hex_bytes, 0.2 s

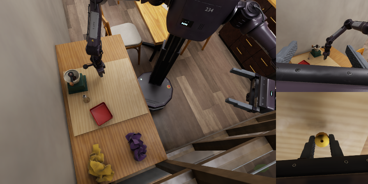R -192 975 562, 0 100 0, -48 0 88, 30. L 369 390 208, -93 7 36, 35 -7 93, 110. Base. Camera 1852, 10 91 39, 99 -11 0

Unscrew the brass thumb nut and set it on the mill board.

7D67FA91D8027F9839FD07FF8007FB800800800000800800800
